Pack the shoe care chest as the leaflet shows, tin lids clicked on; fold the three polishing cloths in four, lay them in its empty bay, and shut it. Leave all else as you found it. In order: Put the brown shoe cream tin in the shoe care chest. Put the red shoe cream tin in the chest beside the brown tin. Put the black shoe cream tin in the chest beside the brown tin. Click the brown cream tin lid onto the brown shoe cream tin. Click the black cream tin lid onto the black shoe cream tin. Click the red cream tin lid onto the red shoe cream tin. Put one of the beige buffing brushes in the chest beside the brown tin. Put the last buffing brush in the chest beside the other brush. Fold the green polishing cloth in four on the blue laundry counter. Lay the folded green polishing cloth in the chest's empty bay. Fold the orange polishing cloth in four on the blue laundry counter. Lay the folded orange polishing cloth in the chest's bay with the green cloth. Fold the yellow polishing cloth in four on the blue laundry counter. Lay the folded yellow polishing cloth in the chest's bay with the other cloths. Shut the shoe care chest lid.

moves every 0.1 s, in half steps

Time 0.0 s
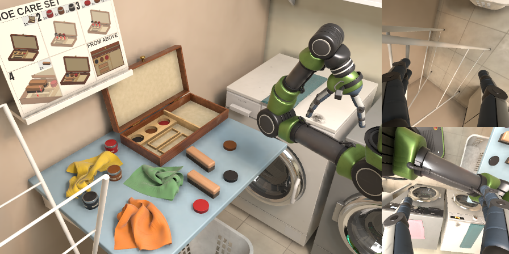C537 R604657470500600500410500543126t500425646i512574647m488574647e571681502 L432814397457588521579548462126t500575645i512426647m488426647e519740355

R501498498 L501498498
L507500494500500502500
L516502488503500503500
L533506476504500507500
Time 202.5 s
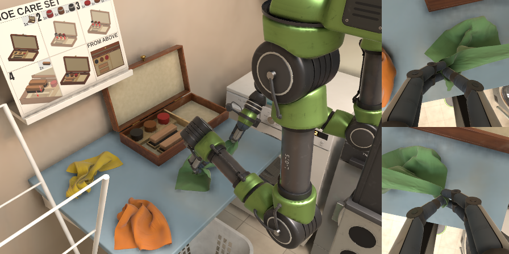C537 R538712515470594518540496592000t500496645i512502646m488503647e633672474 L505712478478594527585505552000t500503645i512493647m488493646e556672388

R539522466496500493500 L539522466493500496500
R541520464496500491500 L539520464492500494500
R543516463496500491500 L541518464492500494500
R541516464494500491500 L541516464492500494500
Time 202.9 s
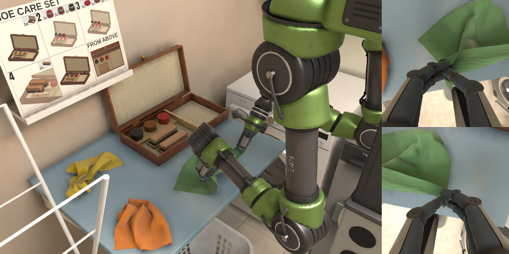C537 R545716509475596515540496592000t500496645i512502646m488503647e638671471 L512716471482596522585504552000t500503645i512493648m488493646e560671382

R537514466494500493500 L539514466492500494500
R532512472496500493500 L532512472
R525510477497500495500 L525510477495500495500
R517506486 L517506486
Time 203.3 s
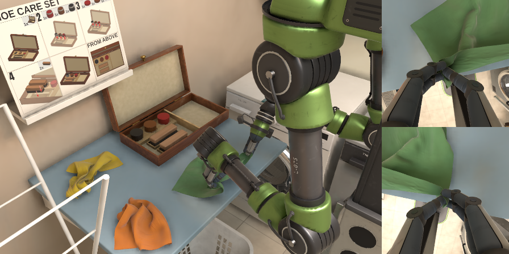C537 R551718504478597513540497592000t500496645i512502646m488503647e643669469 L518718467484597519585504552000t500503645i512493648m488493646e563670378

R510504491 L510502491
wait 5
R500498500 L500500500
hold
L500502498
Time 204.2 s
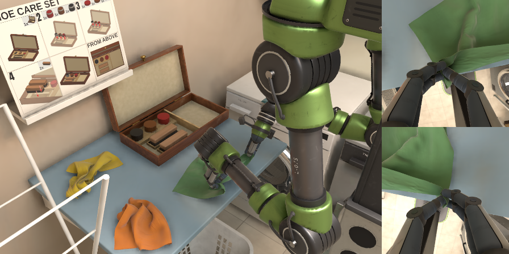C537 R551718503478597512540497592000t500496645i512502646m488503647e644669468 L519718466485597519586503552000t500503645i512493648m488493646e563669377

hold
L500500498
R500500500
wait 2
R499496502504498499500 L499496502499502504500
R497492503506494501500 L497492505500506508500
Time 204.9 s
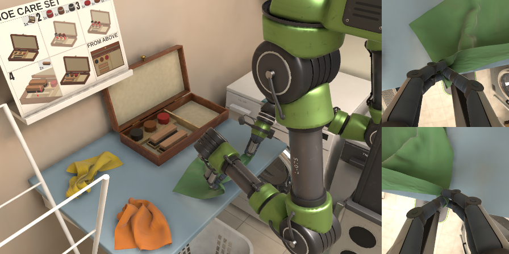C537 R551718504478597513539497592000t500496645i512502646m488503647e644669468 L518718466485597519586504552000t500503645i512493648m488493646e563669377

R491486506513488501500 L494486508499512513500
R488480509519482502500 L490482511500518518500
R484474512525476500500 L485474514500524525500
R481470515529472501500 L481470517501528529500
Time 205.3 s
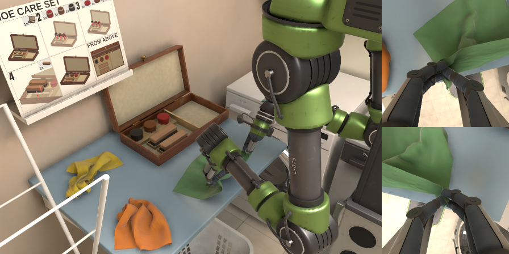C537 R549715505476595520531488594000t500496645i512502646m488503647e643670470 L517715468477595520589512544000t500503645i512493647m488493646e561670377

R479468515532472503500 L480468519499528531500
R479468517532472503500 L482468519499528531500
R479468517532470503500 L480468519500528533500
R479468517532470503500 L481468517498530533500
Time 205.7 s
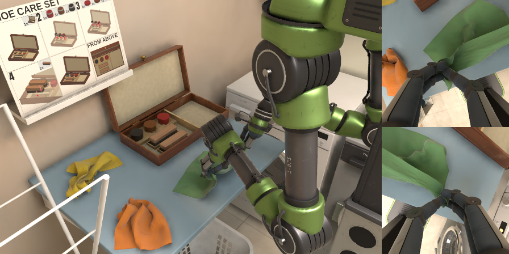C537 R545710508471590532516472595000t500496645i512501646m488503647e642670473 L513710471464590525591529529000t500503645i512493647m488493646e558670378

R479468517532470503500 L479468517498530533500
R479468517532470503500 L481468517499530531500
R479468517533470502500 L480468519499530531500
R479466517533470502500 L480466519499530531500
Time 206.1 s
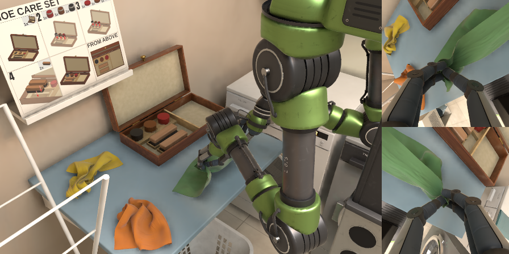C537 R542705512462583542500455589000t500496645i512501646m488503647e641671475 L509705474453582531588546512000t500503645i512494647m488493646e556671379

R479468517533470502500 L480466519500530533500
R480468519532472503500 L479468517500528533500
R480468519532470503500 L479470517500530533500
R480468519532470505500 L479468517500530533500
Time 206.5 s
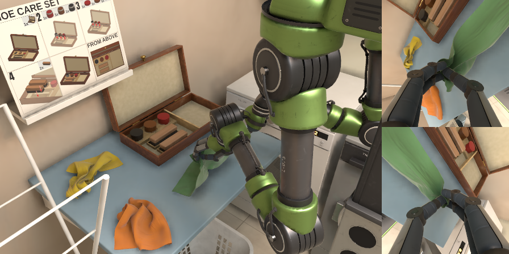C537 R538699515453573549487439578000t500496645i512501646m488503647e640671477 L505699478444573540579561498000t500503645i512494647m488493646e555671380

R480466519532470505500 L477466518501530531500
R478466522528470506500 L476464518503530528500
R475462526523468509500 L472462521506532523500
R472458529517464512500 L467458524509536519500
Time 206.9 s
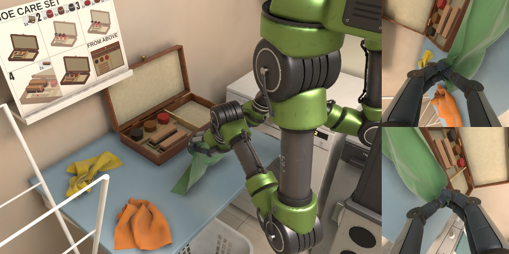C537 R533693519442563551476427564000t500496645i512501646m488503647e640671477 L501693481441563551566574485000t500503645i512494647m488493645e555671380

R469456534513462513500 L463456525511538514500
R469454534511462514500 L461454528513538511500
R466454537510462514500 L459454528515538511500
R466452537508460517500 L458452531515540511500
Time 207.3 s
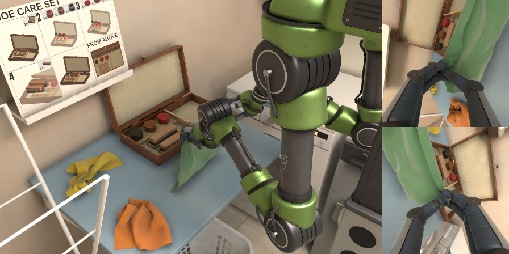C537 R528686524427555541469421552000t500496645i512501645m488503647e635672475 L495686487450555567556579477000t500503645i512494647m488493646e556672385

R464452537508460517500 L457452529515540511500
R466452537508462517500 L459452528515538511500
R466452537508462515500 L460452530515538511500
R466452537508460515500 L460452530514538509500
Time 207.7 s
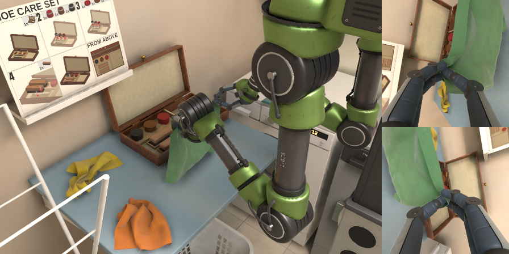C537 R521678530415546525466416542000t500496645i512500645m488503647e626673478 L488678492464546581546585473000t500503645i512494647m488493646e552673393

R469454534508462515500 L461456528513536509500
R474460529507468513500 L466460522512532507500
R480470521505476511500 L475470516510524506500
R487478513504484507500 L484476510507518504500
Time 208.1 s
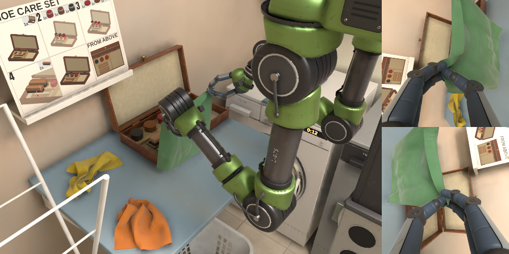C537 R516671535408539509466412532000t500496645i512500645m488503647e617674484 L482671497479539590536588471000t500503645i512494647m488493646e545674401

R494488508501490504500
R499492502 L498492500
hold
hold
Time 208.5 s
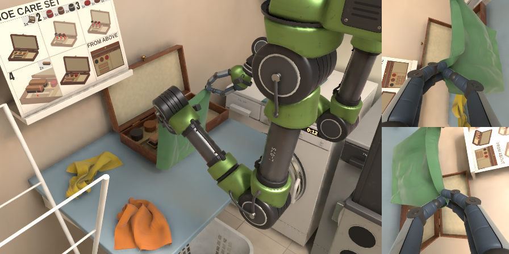C537 R515669536407537505466411530000t500496645i512500645m488503647e615674486 L481669497483537591534589470000t500503645i512495647m488493646e543674403

hold
hold
hold
hold
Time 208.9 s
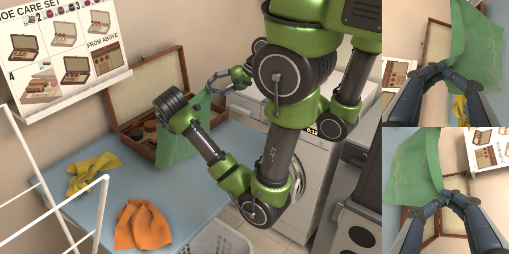C537 R515669537407537505466411530000t500496645i512500645m488503647e615674486 L481669497482537591534589470000t500503645i512495647m488493646e543674403

hold
hold
hold
hold
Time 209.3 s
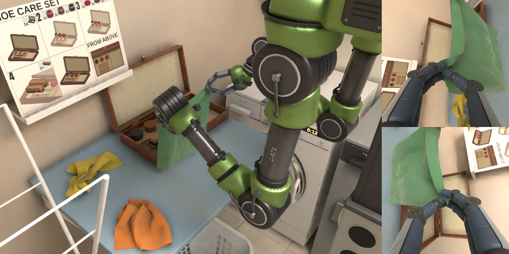C537 R515669537407537505466411530000t500496645i512500645m488503647e615674486 L481669497482537591534589470000t500503645i512495647m488493646e543674403

hold
hold
hold
hold
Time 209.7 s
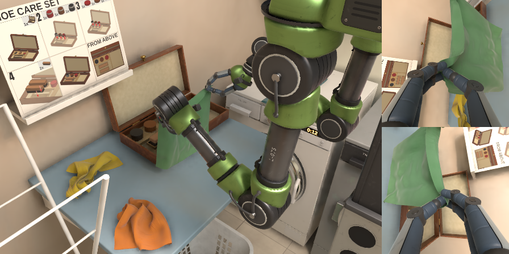C537 R515669537407537505466411530000t500496645i512500645m488503647e615674486 L481669497482537591534589470000t500503645i512495647m488493646e543674403

hold
hold
hold
hold
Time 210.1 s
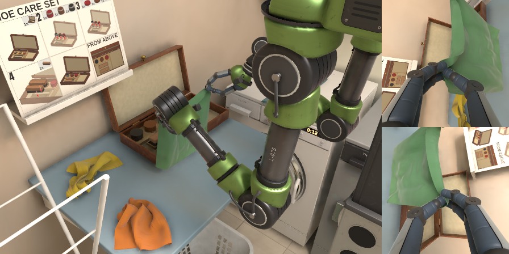C537 R515669537407537505466411530000t500496645i512500645m488503647e615674486 L481669497482537591534589470000t500503645i512495647m488493646e543674403

hold
hold
hold
hold
